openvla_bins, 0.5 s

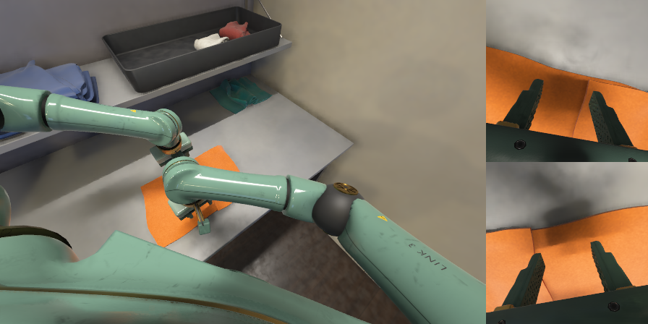R -129 136 525, -8 49 87, -77 52 -36, 56. L -228 1 621, -14 42 90, 77 -52 36, 56. Base. Head 17 54. Camera 566, 0 -58 -81

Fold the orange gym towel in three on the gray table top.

128 128 128 128 128 128 129 128 128 128 128 128 128 129 87 158 127 128 128
